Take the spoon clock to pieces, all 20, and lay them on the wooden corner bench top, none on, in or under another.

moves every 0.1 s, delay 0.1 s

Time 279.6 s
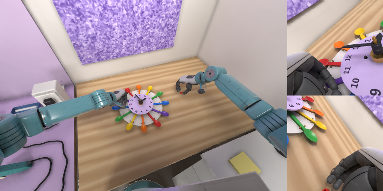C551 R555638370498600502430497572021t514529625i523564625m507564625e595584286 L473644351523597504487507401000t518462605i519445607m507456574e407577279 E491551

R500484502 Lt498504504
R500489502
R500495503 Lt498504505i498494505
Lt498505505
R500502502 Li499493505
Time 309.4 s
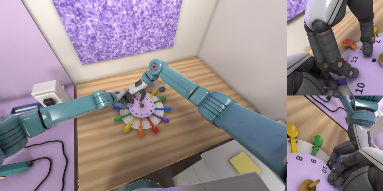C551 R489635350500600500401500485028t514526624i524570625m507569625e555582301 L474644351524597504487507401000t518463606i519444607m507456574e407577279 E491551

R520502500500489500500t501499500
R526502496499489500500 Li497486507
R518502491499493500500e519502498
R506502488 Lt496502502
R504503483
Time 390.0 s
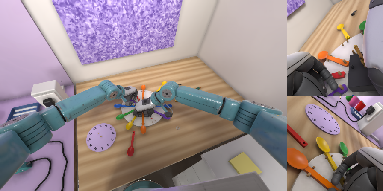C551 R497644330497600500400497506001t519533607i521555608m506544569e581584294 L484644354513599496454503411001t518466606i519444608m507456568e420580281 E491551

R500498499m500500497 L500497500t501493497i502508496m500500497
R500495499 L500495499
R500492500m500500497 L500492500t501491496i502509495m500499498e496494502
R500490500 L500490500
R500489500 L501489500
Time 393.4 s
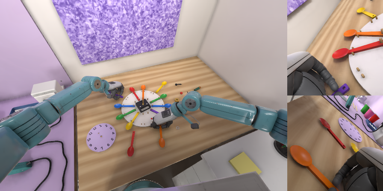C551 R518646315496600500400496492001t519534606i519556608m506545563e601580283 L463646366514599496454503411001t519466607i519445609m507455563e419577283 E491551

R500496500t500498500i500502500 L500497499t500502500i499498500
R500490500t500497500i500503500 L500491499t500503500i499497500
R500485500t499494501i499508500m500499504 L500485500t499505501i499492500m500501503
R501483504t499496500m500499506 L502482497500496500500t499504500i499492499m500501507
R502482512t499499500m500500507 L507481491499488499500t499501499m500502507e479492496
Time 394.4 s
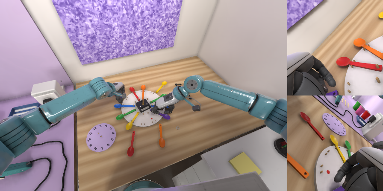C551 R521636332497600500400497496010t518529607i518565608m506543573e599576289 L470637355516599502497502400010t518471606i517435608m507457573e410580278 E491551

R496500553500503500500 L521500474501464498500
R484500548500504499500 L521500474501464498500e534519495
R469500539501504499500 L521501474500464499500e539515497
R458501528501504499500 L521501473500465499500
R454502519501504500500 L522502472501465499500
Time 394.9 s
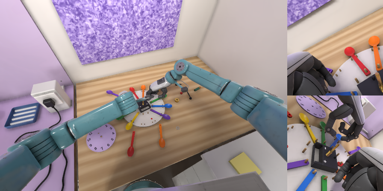C551 R513636356497600499400497501010t518529607i518565608m506543574e579576300 L481636342515598514558503419010t518471606i517435608m506457574e424591274 E491551

R459506513501504500500 L520506475501467499500e545505498
R470512508 L517514480500473500500e536498501
R483515505 L511518487500483501500e525497502
R493515502501501499500 L505517493500492500500e512498501
R498513500 L501512498e503498502
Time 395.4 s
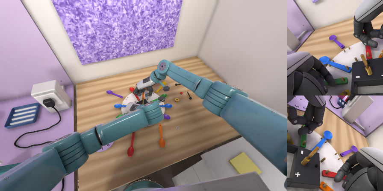C551 R497641362497600499400497506010t518529607i518565608m506543574e557575305 L489642332508597522588503453010t518471606i517435608m506457574e444593273 E491551

R499509500501500500500 L500508500e501497503
R500505500 L500505500e500498503
R500502500 L500503500
Li500501500
L500502500499500500500
hold
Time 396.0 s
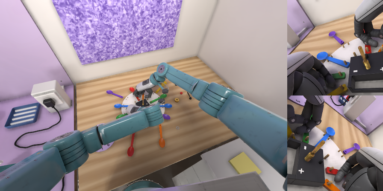C551 R497644362497600500400497506010t518529607i518564608m506543574e555576304 L489645332508597522589503454010t518471606i518435607m506457574e444592274 E491551

Rt500503500i500498500 Lt500498500i500502500
Rt500505500i501495500 Lt500495500i501505500
hold
Ri501495500 Li500505500
Rt500499500i500495500 Li500505500
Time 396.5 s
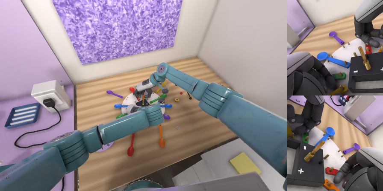C551 R497644362497600500400497506005t518532607i518561608m506543574e555576304 L489644332508597522589503454005t518467606i518438608m506457574e445592274 E491551

Rt500497499i500495500 Li500505500
Ri500495500 Lt500504500i501505500
R501502500t500498500i501495500 Lt500504500i501505500
Ri500497500 Li501505500
Rt500503499i500499498 Lt500498500i500501499
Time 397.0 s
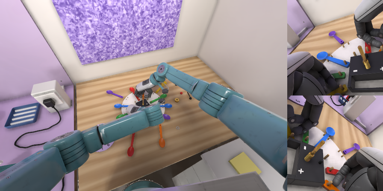C551 R497644362497600500400497506004t517530606i519554608m506543574e555576304 L489645332508597521589503454003t518468606i519444608m506457574e445592274 E491551

Rt501505498i501497497m500500497 Lt500495499i500502498m500500498
Lm501500497
Rt500505498i501494497m500500497 Lt501495498i501505497m501500497
Rm500500497 Li501506497m500500497
R500501500i501492496m500500497 L500500500t500495498i501507497m500500497e499497503
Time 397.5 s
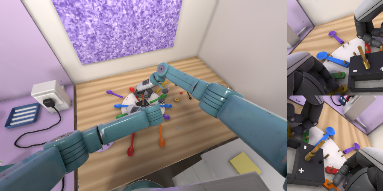C551 R497644362497600500400497506001t518533606i519555608m507544571e555576304 L489645332508597521589503454001t518466606i519444608m507457571e444592274 E491551

R500500500t501505497m500500497 Lt500494497i501508496m500500497e498495505
R500499500 L500499500
R500497500m500500497 L500497500t501493496i502509495m500500497e498495505
R500494500t500502498i501494496m500500497 L500494500e497494507
R500491500t500501499i501494497 L500491501e496493507
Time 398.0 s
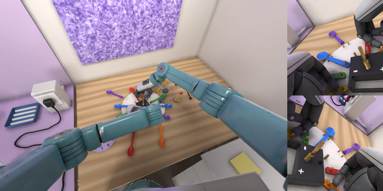C551 R497644361497600500400497506001t518534606i519556608m507544567e555576304 L489644331508597521589502454001t518466606i519444608m507457567e444591275 E491551

R500490500m500501498 L500490500t500492496m500499498e497493507
R500489500 L500489500e497492506
R500490500i501495497 L500489500e497492506
R500493500 Lm500499498
L499498501
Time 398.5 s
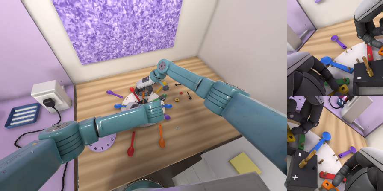C551 R497639362497600500400497506002t518533607i519555608m507545563e559575305 L489639331508597521589502454001t518466606i519444608m507456564e442587279 E491551

L500500500
hold
hold
R504496508500509500500 L488496502500509500500
R508492518500519500500 L474492503500519500500
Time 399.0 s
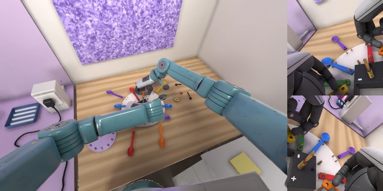C551 R497638362497600500400497507002t518533607i519555608m507545563e559574305 L489638332509597521588502453001t518466607i519444608m507455562e442586279 E491551

R512493527500528500500e515495502 L460494504500528500500
R514498532500534500500e511495502 L453498505500534500500e421483493
R516501534500537500500t499502498e506495502 L450501505500538500500e419476485
R515504533500536500500t499503497i501494496 L452503505499537500500e427474478
R512512528501530500500t499504497i501493496 L461512503499530499500e448482478
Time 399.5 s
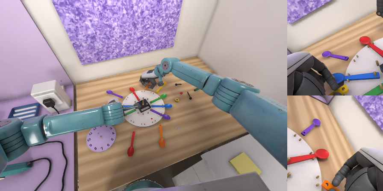C551 R504636377498600501420498559002t518533607i519555608m507545563e564572306 L467636334518597513549503413001t518466607i519445608m507455562e408580277 E491551

R508521520501521500500t500505497 L472520503500521499500e470491482
R505523510501511500500t500506496i502492495 L485522502500511499500e488500490
R502519504501504500500t500507495i502491494 L495518501e499504496
R501514501t500506496i502492496m500500499 L500513500500500500500
R500508500t499503497i500495497 L500508500
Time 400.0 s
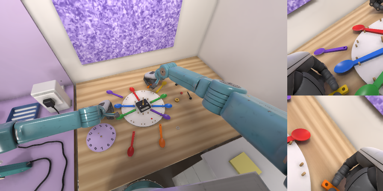C551 R507645384498600502438497578001t518533607i519555608m507545563e556574305 L457645335521597508524502403001t518466607i519445608m507455562e393576270 E491551

R500505499t499502498 L500504500
hold
R500503500t500502498i501493496
Rt500503498
Rt500504497i502491495
Rt500502499i501496498 Lt500496498i500504498
R500502500t499500500i500499500 Lt500500501i500500501
R500500499t500499500i500501500 L500500500t500501500i500499500
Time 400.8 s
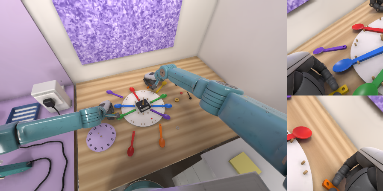C551 R507646384498600503438496578001t518534606i519556608m507545562e554574305 L457646335521597508525503403001t517466606i519445608m507455562e394577270 E491551

R500496499t500498500i500502500 L500496500t500502500i500498500
R501491500t500497500i499503500 L500491500t500503500i500497500
R500485500t500494501i499508499m500499504 L500485500t500506500i499492500m500501503
R500482496499501501500t500496500m500499506 L503482500500499500500t500504500m500502507
R502481488497502503500t500499500m500500506 L509481501500497500500t500501500m500502508
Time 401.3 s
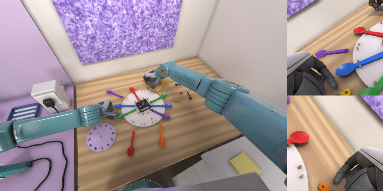C551 R507642384498600502438497578009t517529607i518561608m507544565e558573306 L457642335521597508525502403009t517471606i519439608m507456564e393575270 E491551

R505485475495505506500m500500506 L522485503500492500500m500500507
R508492459493508510500m500500506 L538492504500487500500m500499505e536509521
R509499449491509513500 L546498505500484500500e549513524
R509502448491509514500 L547502505500484501500e555514520
R507507456492508512500 L539507504500486501500e549514512
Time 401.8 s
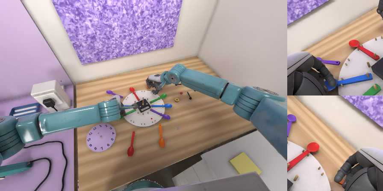C551 R510636365482598493448496586010t517529606i518564607m507544574e580575300 L473637337520597512544502410010t517471607i518436608m507456574e406578277 E491551

R505513469495506509500 L526512503500491500500e536511505
R502517482497503505500 L514515502501495500500e521508501
R500516493 L505515501
R500513499 L501512500
R500509500 L499508500
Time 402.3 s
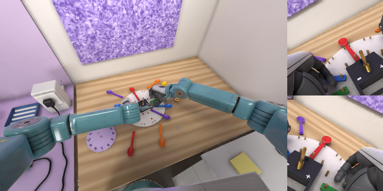C551 R511643354471595489455497589010t517529606i518564607m507544574e590581291 L483643338517597514554503416010t517471607i518436608m507456574e423583280 E491551

R500505500 L500505500
Li499500500
hold
Li499499500
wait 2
Rt500503500i500498500 Lt500497500i500502500
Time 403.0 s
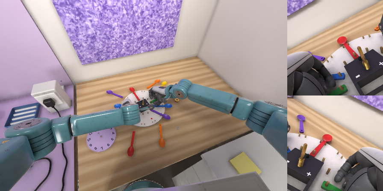C551 R511644354471595489455497589010t518529606i518564607m507544574e589581292 L483644338517597515554504416010t517471606i518436608m507456574e423584280 E491551

Rt500505500i500495500 Lt500495500i500505500
hold
Ri501495500 Li500505500
Ri501495500 Lt500499500i500505500
Rt500503500i501495500 Lt500503500
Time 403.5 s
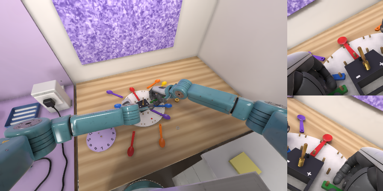C551 R511644354471595489455497589003t518533606i518559608m507544574e589581292 L483644338517597515554504416003t517466607i518440608m507456574e423584280 E491551

Ri500495500 Li500505500
Rt500499500i499500500 Lt500503500i500505500
Rt500502498i500497498 Li500505500
Rt500503498m500500498 Lt500499500i500501499
Rt500504498m500500497 Lt501495499i501503498m500500498
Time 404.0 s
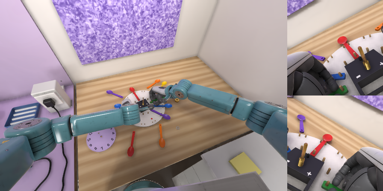C551 R511644354471595489455497589001t518533606i519556608m507544574e589582291 L483644338517597515554503416003t517469606i519446608m507456574e423584280 E491551

Rt500504498i501496498m500500497 Lt501495498i501503497m500500497
R500501500t500504498i501495498m500500497 L500501499t500495498i501506497m500500497
R500500500t500505498i501494497m500500497 L500500500t500495498m500500497
R500499500 L500499500i501508496m500500497
R500497500t500506497i501493496m500500497 L500497500t501494497m500500497
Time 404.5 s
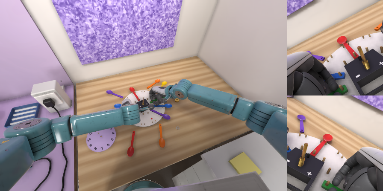C551 R511644354471595489455497589001t518534606i519556608m507544569e589582291 L483644338517597515554503416001t518466606i519444608m507456570e423584280 E491551

R500494500t500504498i501495498m500500497 L500494500i502509495m500500497
R500491500i501496498m500500497 L500491500t501493496i502509494m500500497
R500489500m500501497 L500490500
R500489500 L500489500m500500497
R500490500 L500490500
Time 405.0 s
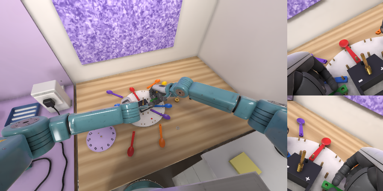C551 R511640354471595489455497589001t518534606i519556608m507544564e590580292 L483640338517597515554503416001t518466607i519445608m507456565e422583280 E491551

R500494500 L500494500
hold
hold
R505496505 L489495503500502500500
R511492510 L477491506500505500500
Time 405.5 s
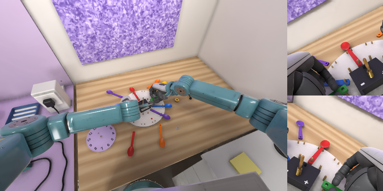C551 R511638354471595489455497589001t518534606i519556608m507545564e591580292 L483638338517597515554503416001t518466607i519445608m507456563e422582281 E491551

R521493518e506487505 L459493511499510500500e458484494
R529498524 L446499514499513500500e449481488
R533503528 L440502515500514500500e448481483
R531508526i501495497 L443505514500513499500e456484481
R522513519500501500500t500505498 L458512510500510499500e472491485
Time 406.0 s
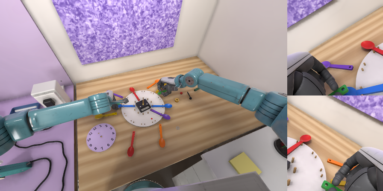C551 R524637365471595489455497589001t518534606i519556608m507545564e594575294 L459636344520598510536503407001t518466607i519445608m507456563e401575276 E491551

R512518510t500506497i501494496m500500499 L474520506500506500500
R505520504i501493496 L488522503500503500500
R501517501t500504498i501495497 L496518501
R500512500t500503498i501496497 L500512500
R500508500 L500507500
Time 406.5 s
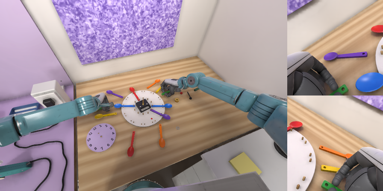C551 R529645369471595489456497590001t518534607i519556608m507545563e590577294 L449645346521597509528502404001t518466607i519445608m507456563e394574271 E491551

Ri500496498m500500501 L500504500t500492495i502508496m500499499
Rt499504498
Rt499503499
Rt500504498i501494497
Rt500505498m500500499
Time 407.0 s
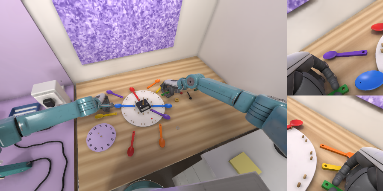C551 R529646369471595489456497590001t518534606i519556608m507545564e589578294 L449646347521597509528503404001t519466606i521445608m507455562e395575272 E491551

Rt500502499i501497498 Lt499496498i499505498
Rt499500500i500499500m500500501 L501502499t500501500i500501500
R500499500t500499500i500501500m500500501 L501499499i500499500
R500496500t500498500i500502500 L500496499t500502500i500498500
R500490500t500497500i499503500 L500490500t500503500i500497500
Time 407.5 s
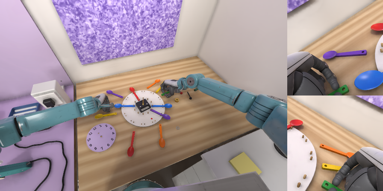C551 R529646369471595489456497590002t518533606i519556608m507545564e589578294 L449646346521597509528502404002t518467606i521444609m507455562e395575271 E491551

R500485500t500494501i499508500m500499504 L500485500t500505501i500492500m500501503
R498482497500502500500t500497500m500500506 L505482500500501500500t499504500i498492499m500502507
R494481491500505500500m499500506 L513481501500503500500t499501500m500501508e501490507
R489486481499510500500m499500506 L525484500500505500500m500501507e508492511
R483493472499516500500e511512484 L536492499500507500500i499500500m499500505e516498514
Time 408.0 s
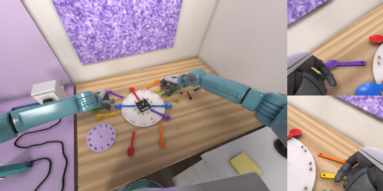C551 R527638366471595491461497592011t518529606i518565608m506544570e593575294 L452638347521597508526503403011t518472607i519435608m507457570e394572272 E491551

R479498467500520500500 L544498499500509500500
R476500465500523500500m500500501 L548500500500510500500
R475502464500524500500m500500501 L550502500500511500500
R480508471501520501500 L541509499500509500500
R488513481501513501500 L527515499500506500500e521506507
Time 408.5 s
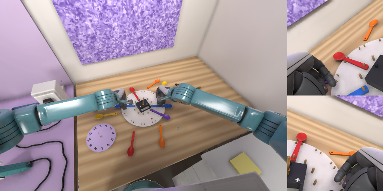C551 R516637349469595501497497600010t518529606i518565608m506544574e594585285 L476637346522597504509503400010t517471607i518435608m506457574e406573280 E491551

R494516491500506500500 L514516500m500500501
R497515497 L505514500
R500511500 L500511500
R500508500 L499507500
L500504500
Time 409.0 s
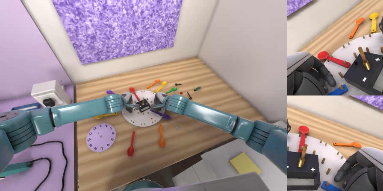C551 R513644346469595505505497600010t518529606i518565608m506544574e590592281 L481644346522597504505503400010t517471607i518435608m506457574e413577281 E491551

hold
Rt499500501
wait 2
Rt499505501i500495500 Lt500495500i500505500
Rt500505500
Ri501495500 Li500505500
